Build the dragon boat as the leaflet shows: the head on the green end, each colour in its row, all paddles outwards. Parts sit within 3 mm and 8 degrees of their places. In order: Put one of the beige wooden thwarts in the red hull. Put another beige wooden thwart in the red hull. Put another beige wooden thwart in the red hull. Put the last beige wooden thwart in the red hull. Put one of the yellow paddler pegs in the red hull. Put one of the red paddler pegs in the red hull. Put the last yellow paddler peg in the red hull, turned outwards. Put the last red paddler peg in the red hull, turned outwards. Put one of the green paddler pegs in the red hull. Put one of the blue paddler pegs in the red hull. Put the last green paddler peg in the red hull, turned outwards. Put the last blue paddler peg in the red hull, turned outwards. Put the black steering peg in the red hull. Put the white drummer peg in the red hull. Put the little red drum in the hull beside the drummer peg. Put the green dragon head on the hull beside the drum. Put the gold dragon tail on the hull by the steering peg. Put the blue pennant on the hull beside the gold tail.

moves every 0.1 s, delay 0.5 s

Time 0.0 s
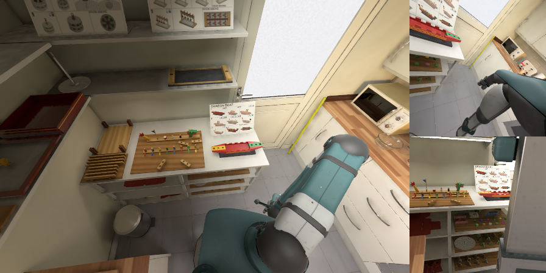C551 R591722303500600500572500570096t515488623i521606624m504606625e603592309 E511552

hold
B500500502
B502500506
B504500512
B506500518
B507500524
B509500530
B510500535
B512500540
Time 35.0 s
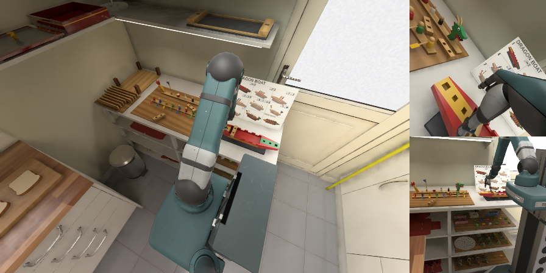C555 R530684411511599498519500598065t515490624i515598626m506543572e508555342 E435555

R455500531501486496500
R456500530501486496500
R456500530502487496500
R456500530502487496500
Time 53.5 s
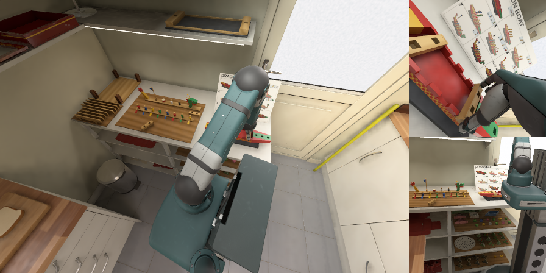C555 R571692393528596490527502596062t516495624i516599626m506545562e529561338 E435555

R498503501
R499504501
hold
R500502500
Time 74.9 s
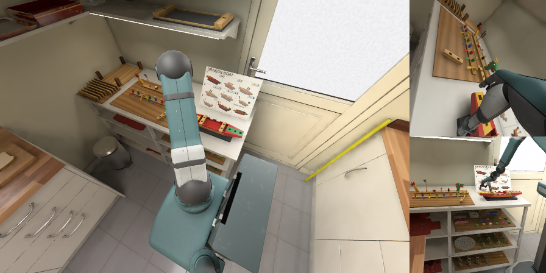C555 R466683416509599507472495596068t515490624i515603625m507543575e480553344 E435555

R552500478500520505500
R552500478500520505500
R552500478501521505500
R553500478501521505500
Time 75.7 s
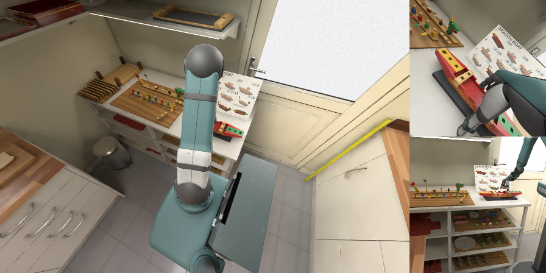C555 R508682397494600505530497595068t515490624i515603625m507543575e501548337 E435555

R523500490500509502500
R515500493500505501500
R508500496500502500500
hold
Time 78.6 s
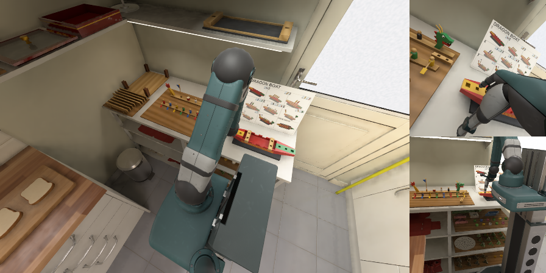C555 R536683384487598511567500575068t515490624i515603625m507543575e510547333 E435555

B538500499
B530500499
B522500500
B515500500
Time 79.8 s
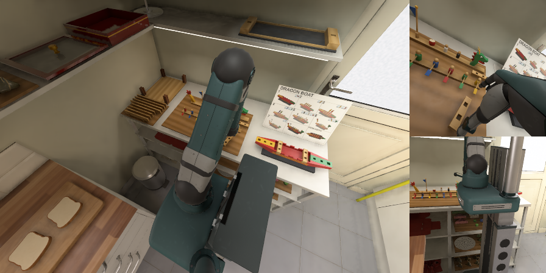C555 R536683384487598511567500575068t515490624i515603625m507543575e513547331 E435555

R501519500
R501530499
R502537499
R500535500
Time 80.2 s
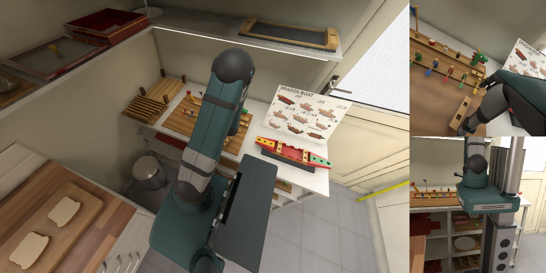C555 R536683384487598511567500575068t515490624i515603625m507543575e513547331 E435555

R499527501
R499519501
R499512501
hold
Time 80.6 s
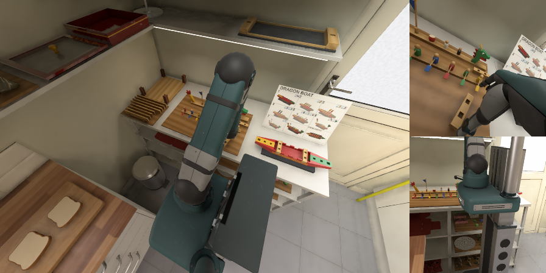C555 R536692384487599511567501575072t515488623i515606624m507543575e518557340 E435555

hold
R500500500
hold
hold
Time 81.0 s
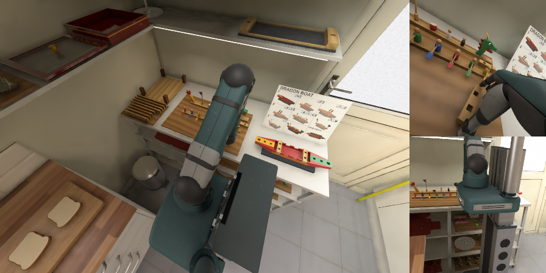C555 R536703384487598511566501575072t515488623i515606624m507543575e521565346 E435555

hold
R499500500
R498500501
hold
hold
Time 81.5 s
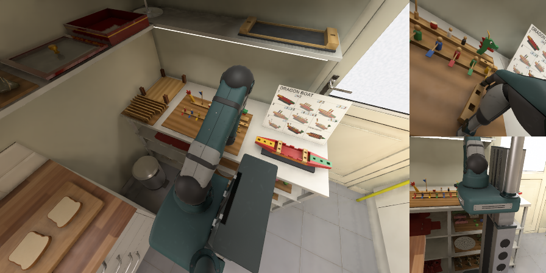C555 R536704385487598511566500575072t515488623i515606624m507543575e521565346 E435555

hold
Rt500510502i500495502
hold
hold
Rt500502501i500495502
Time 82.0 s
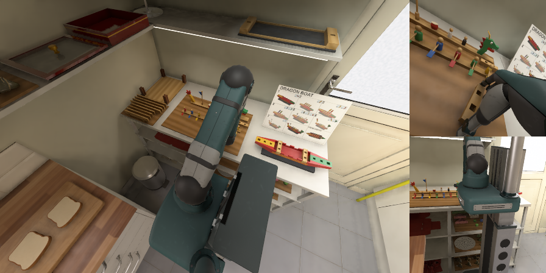C555 R535704385486598511566500575072t515488623i515606624m507543575e521565346 E435555

Rt501508502i501488503m500500498
Rt501516502i501481504m500500497
Rt501521502m500500497
R499501500500500500500m500500497
Rm500500497
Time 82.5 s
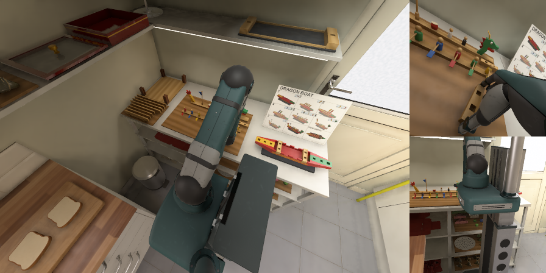C555 R535704385486598512566500575064t515494624i515603625m507543575e521565346 E435555

Rm500500497
hold
Rm500500497
hold
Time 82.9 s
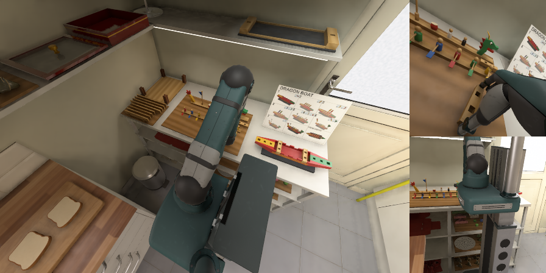C555 R535704385487598512566500575063t515493624i516599626m507543570e521565346 E435555

R500498500m500500497
R499494500
R499488500m500501498
R500483501
R500479507499497499500
R499475518498492496500m500501499
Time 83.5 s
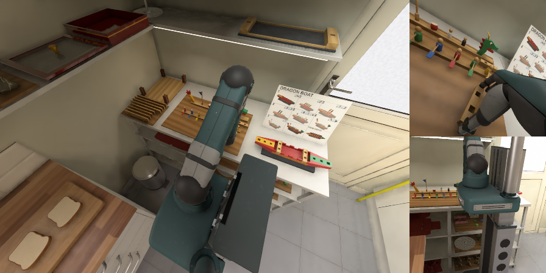C555 R535703385487598512566500575063t515493624i516599626m507543566e521565346 E435555

R499474527496488495500
R498476532496487494500
R498480530496487494500
R498485525497489495500
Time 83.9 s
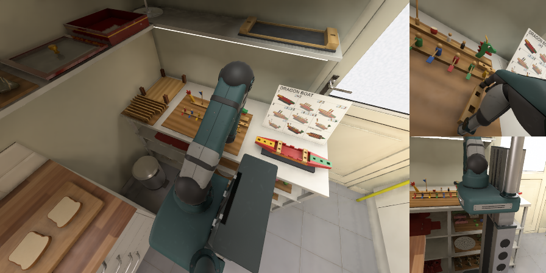C555 R535697386487599511565500576064t515493624i516599626m507544564e518559342 E435555

R498489519498493497500
R499493513499495498500
R499496507
hold
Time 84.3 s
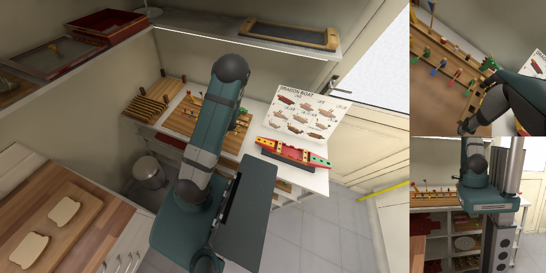C555 R535687398494600503550500587064t515493624i516599626m507545563e513553339 E435555

hold
hold
B498500500
Rt501521503i499486503 B491500500
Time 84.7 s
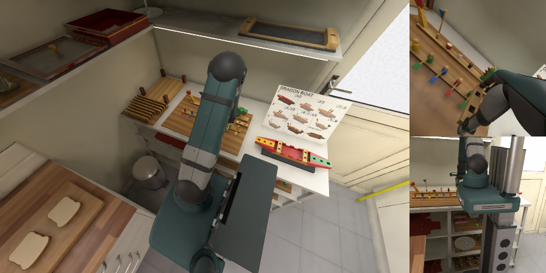C555 R535683404498600501542500591064t515493624i516599626m507545563e511552339 E435555

B481500500
B471500500
B462500501
B454500501
B447500501
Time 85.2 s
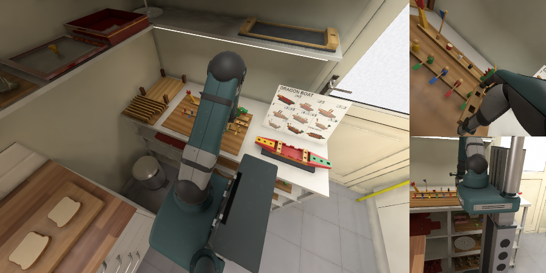C555 R535683404498600501542500591064t515493624i516599626m507545563e512552338 E435555

R501500500 B441500501
B437500501
B433500501
B432500501
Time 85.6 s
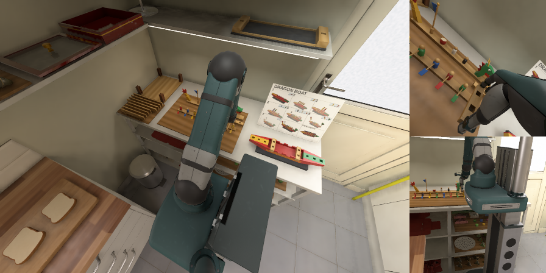C555 R535683404498600501543500590063t516495625i515600625m507545563e514552337 E435555

B432500501
B433500501
B436500501
B441500501
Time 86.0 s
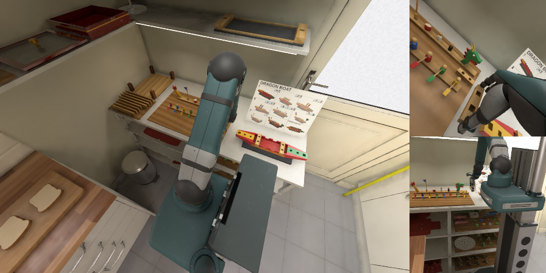C555 R535683404498600501543500591063t516495625i515600625m507545563e515552337 E435555

B447500501
Rt499519502i501484503 B454500501
B463500500
B471500500
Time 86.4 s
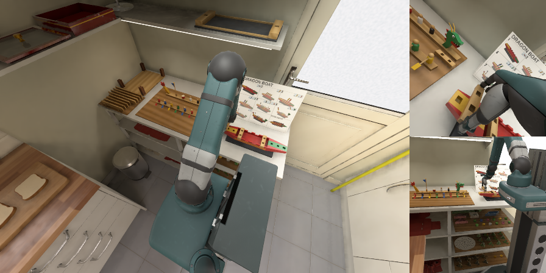C555 R535683404498600501543500591063t516495625i515600625m507545563e514552338 E435555

B480500500
B491500500
hold
hold
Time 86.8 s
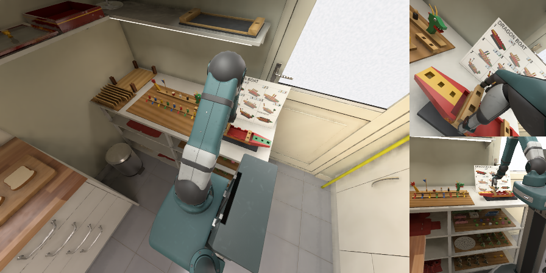C555 R534683404498600501543500591063t515495625i515600625m507545563e512552338 E435555

hold
hold
R504506500501500499500
R506511501501501499500
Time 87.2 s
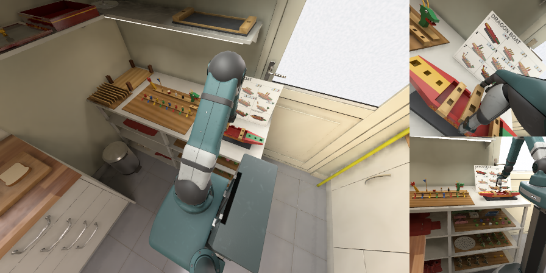C555 R534683404497600501542500591063t514496625i515600625m507545563e510552339 E435555

R505512500t502519502
R502510500
hold
hold
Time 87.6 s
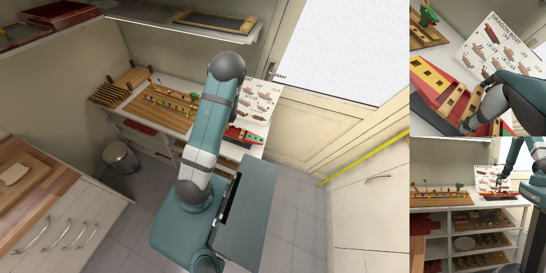C555 R535684404498600501543500591063t514496625i515600625m507545563e512553340 E435555

R500500500
hold
hold
hold
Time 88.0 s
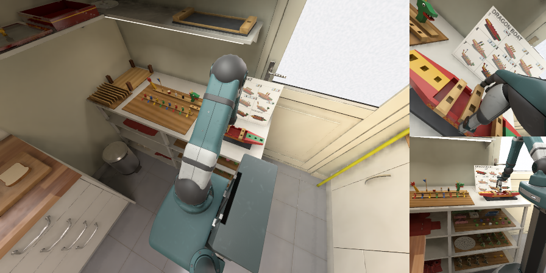C555 R537688404498600502543499590062t515496625i515601625m507545563e513556342 E435555

hold
R500500499501500499500
R501500497502500498500
R501500495503500498500
R501500495503500498500
R500502496
R500504499501500499500
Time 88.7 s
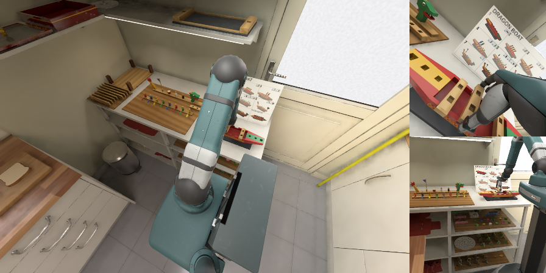C555 R537689404499600503543498590062t516496625i515601625m507545563e513556342 E435555

R501505500
R501503501
R501501502499500500500
R500500502498500501500
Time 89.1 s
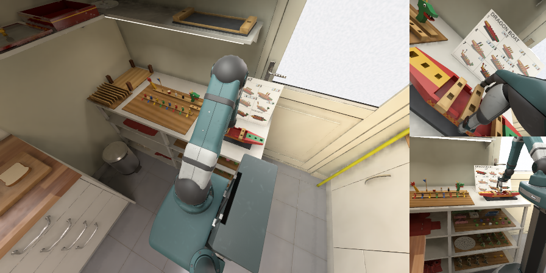C555 R537689402501600506543494590062t516496625i515601625m507545563e514556342 E435555

R500500502496500502500
R501500501496500502500
R501501501497500501500
R500501500498500501500t500518502
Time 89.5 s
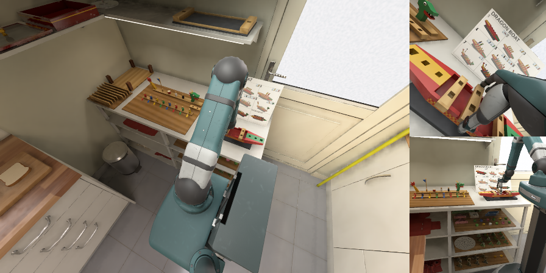C555 R537690403502600506543494590062t516496625i515601625m507545563e514558343 E435555

R499501500
R498501501
R498501501500499500500
R498500501
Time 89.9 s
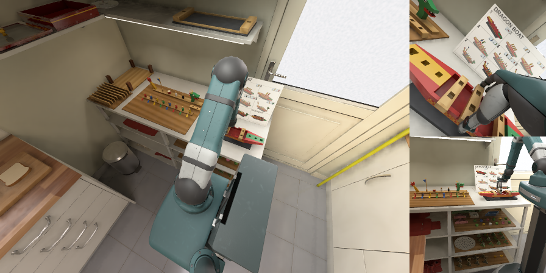C555 R538691403499600501543499590062t516496625i515601625m507545563e514558343 E435555

R498500501
R498501500
R499502500
R499503500
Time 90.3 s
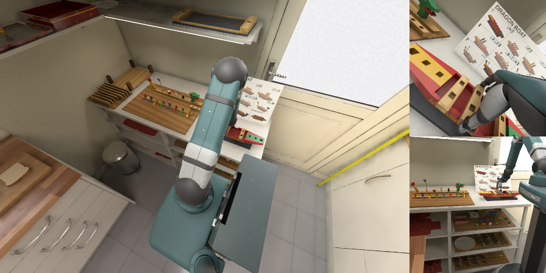C555 R537691403499600500542500591062t516496625i515601625m507545563e514558343 E435555

R500503500
R501503499
R502503499
R502502499500500500500
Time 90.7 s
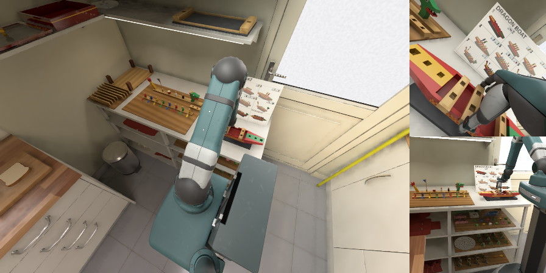C555 R536691404499600500542500591062t515496625i515601625m507545563e514558343 E435555

R502502499
R501503500
R500503500
R500503500
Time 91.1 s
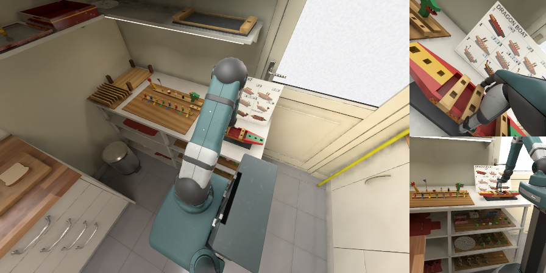C555 R537693403499600500542500591062t515496625i515601625m507545563e515559344 E435555

R500503500
hold
hold
R500500500
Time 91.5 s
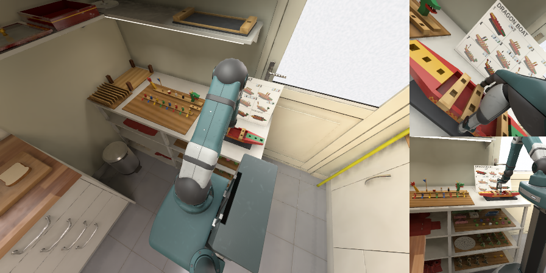C555 R537694403499600500542500591062t516496625i515601625m507545563e515560344 E435555

hold
hold
hold
R500500500
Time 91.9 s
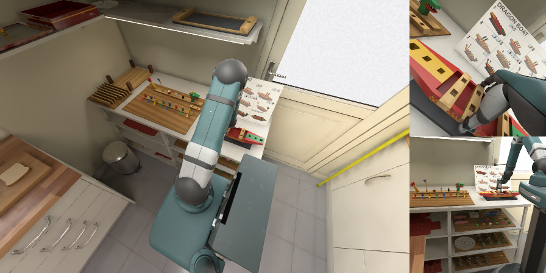C555 R537694403499600500542500591062t515496625i515601625m507545563e515560345 E435555

hold
hold
Rt499518502
Rt499516502i500486503
Rt500506501i500494501
Rt500499500i500501500
Rt500498500i500502500
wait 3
R500495500
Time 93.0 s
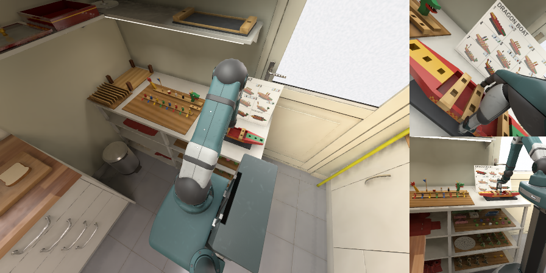C555 R537694403499600500542500591064t515495625i515602625m507545563e515560345 E435555

R500488500
R498481501i500499500
R496478503t500499500m500499504
R497484503500500501500t500498499m500500506
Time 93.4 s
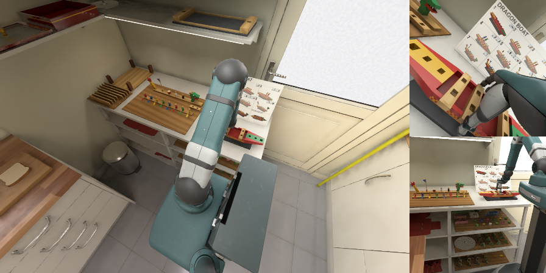C555 R537694403499600500542500591067t515493625i515603624m507545563e515560345 E435555

Rm500500506
Rm500500506
Rm500499505
R499499501t500503501i500496501m500499504
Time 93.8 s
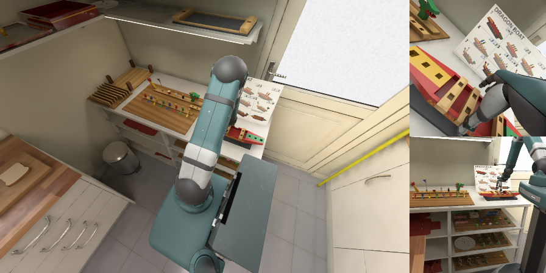C555 R537687404499600500542500591066t515493625i515602624m507545564e513555341 E435555

R491498508501500501500t500512501i500484501
R481497518502499503500
R472498526503499504500i500488500
R465499532504499505500t500506499i500489500
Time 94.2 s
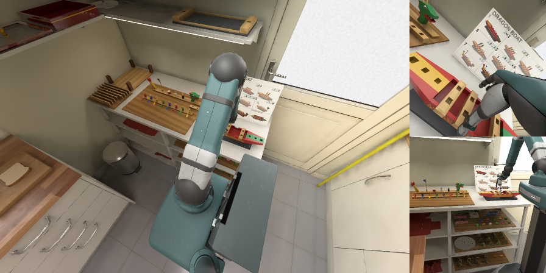C555 R536685404498600500542500591067t515491624i515602624m507544572e512554340 E435555

R462500534504499506500t500509499i500488500
R462500535504500506500t500510500i500489500
R462500535504500507500t500510500i500495500
R462500534503500507500t500510500i500497500
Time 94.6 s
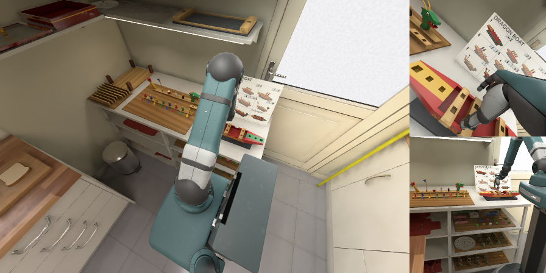C555 R529684411495600503542499591047t515503625i515586625m507544574e509555342 E435555

R462500534503500507500t501506499i501492498m500500499
R462500535504501507500t500500499i500499500m499500500
R464503533503501507500t500505499i500494499
R466505530503501506500t501519497i502484496m500500498
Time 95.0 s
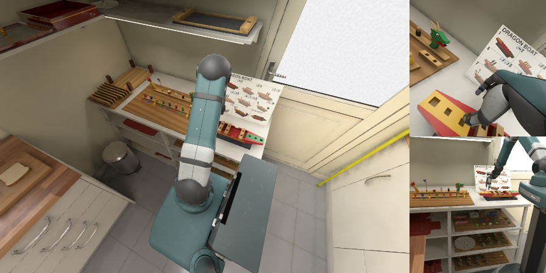C555 R513684427486599508541498591030t515514625i515574625m507544574e502559348 E435555

R472505525502501505500t500501500i500501500m500500501
R478506520502501504500t500496501i499508501m500500501
R484505513502501503500t499492502
R490504508501501502500i499505501
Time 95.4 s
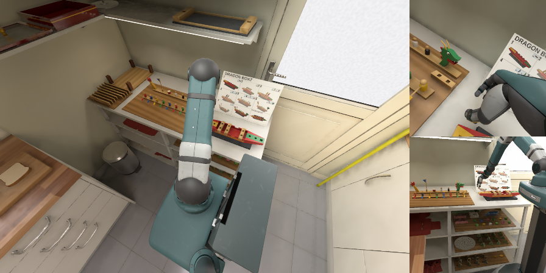C555 R497685442476596512543499590023t515519624i515570625m506544574e495565354 E435555

R495502504
hold
hold
R500499500
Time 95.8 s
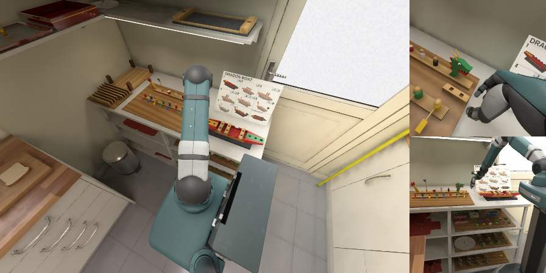C555 R487687451470594515544499590020t515522624i516570625m506543574e491572358 E435555

B507500500
B519500499
B528500499
B526500499
B514500499
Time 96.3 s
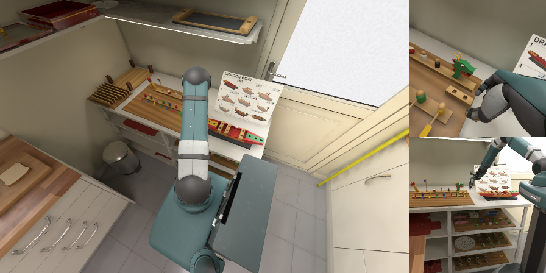C555 R486688452470594515544500590022t515521625i515572625m506543574e490573359 E435555

hold
hold
hold
hold
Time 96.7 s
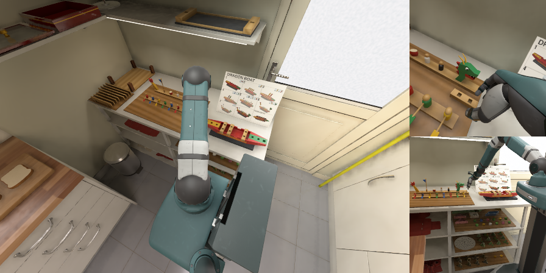C555 R486688452470594515544500590022t515521625i515572625m506543574e490573359 E435555

hold
hold
R502506504
R504513508500501500500
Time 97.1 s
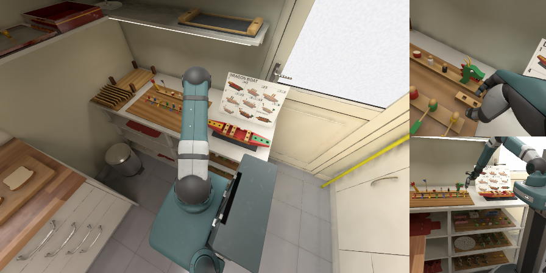C555 R486688452469594515544500590022t515521625i515572625m506543574e490573359 E435555

R507521513
R508527515500501500500
R504526511
R500521507
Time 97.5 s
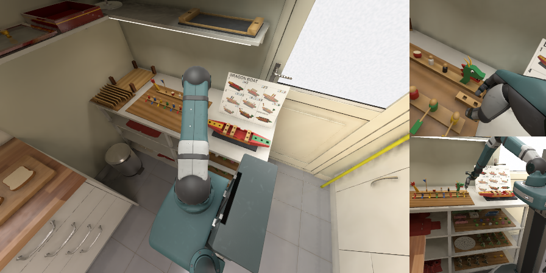C555 R486688452470594515544500590022t515521625i515572625m506543574e490574360 E435555

R498515503
R498510501501499500500
R498504501
R499501500500500500500
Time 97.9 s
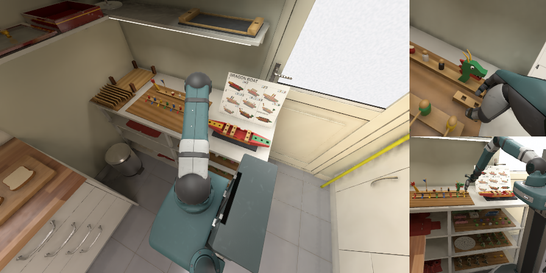C555 R488698457470594515545500589022t515521625i515572625m506543574e491585364 E435555

hold
hold
hold
Rt500507500i500495500
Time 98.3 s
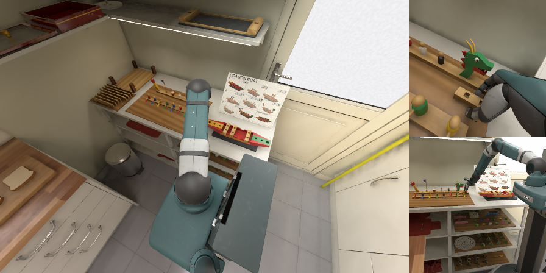C555 R488704459470594516545500589022t515521625i515572625m506543574e491589365 E435555

R500499500
Rt500507500i500495500
Rt500505500i500495500
Rt500505500i500495500
Rt500505500i500497500
Rt500503499i500496499
